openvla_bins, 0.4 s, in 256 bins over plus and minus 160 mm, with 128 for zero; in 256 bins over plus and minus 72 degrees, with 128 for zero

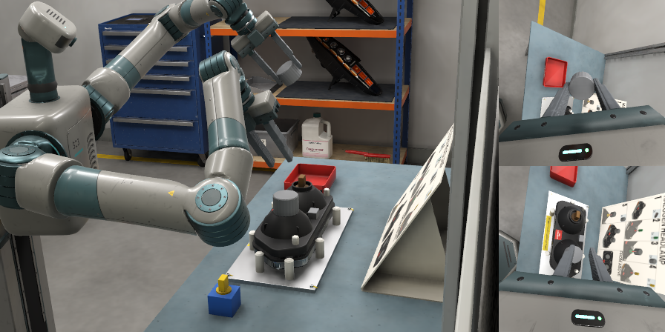R 68 -18 1551, 50 69 53, 85 -27 -46, 36. L 106 -258 1874, 65 66 37, 75 -62 -22, 58. Camera 775, -5 -93 -35

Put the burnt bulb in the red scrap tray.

155 126 187 115 119 157 73 121 88 165 134 125 126 95
